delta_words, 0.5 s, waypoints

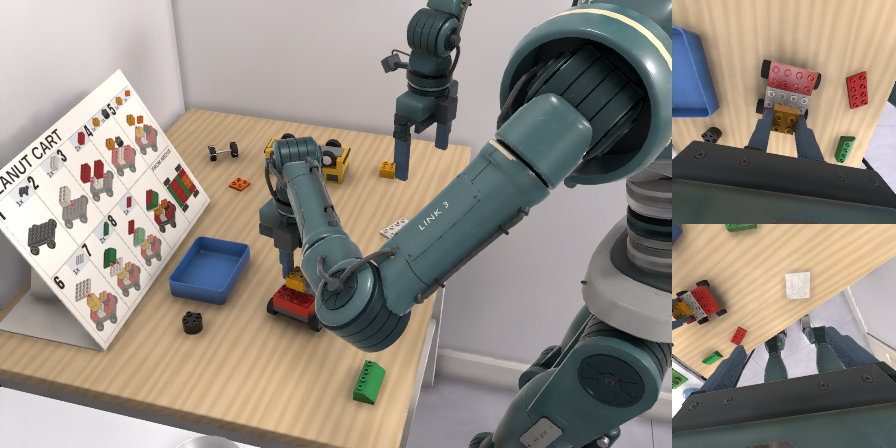R 143 626 1040, 0 100 0, 61 0 79, 110. L -52 756 896, 0 100 0, 88 0 -48, 30. Base. Camera 840, 0 59 81, 100 -1 0

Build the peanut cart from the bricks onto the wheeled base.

R right 0 L down 7 away 1 tipaway 0 close 12
